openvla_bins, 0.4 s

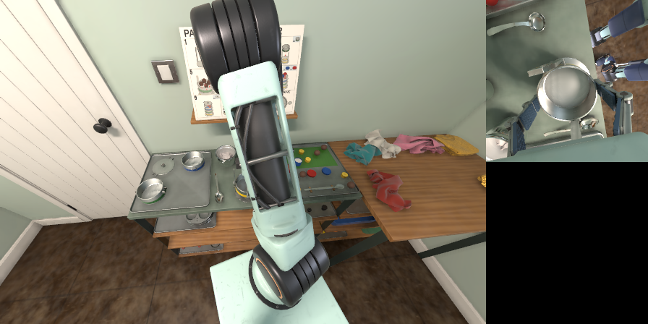R 22 101 754, 0 67 74, 10 74 -67, 115. Base. Head -20 48. Camera 689, 0 -67 -74

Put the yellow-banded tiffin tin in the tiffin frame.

127 140 140 128 128 128 198 128 128 128 128 128
